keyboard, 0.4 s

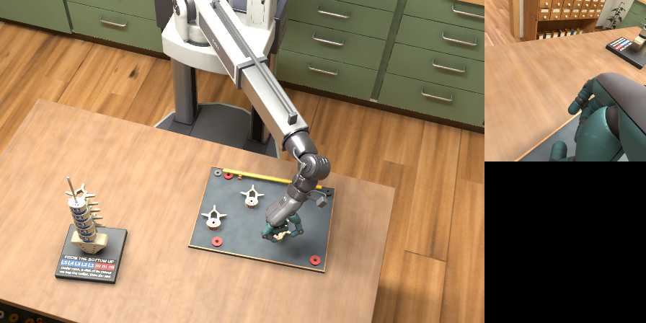R 154 1512 857, 16 93 -34, -95 6 -30, 20, tips 16 21 105, 17 75 106, 6 36 87, -9 31 78, -18 32 70. Base. Camera 1615, 2 80 60, 100 -3 0

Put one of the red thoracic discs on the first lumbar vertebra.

> d70 f41 s9 q1
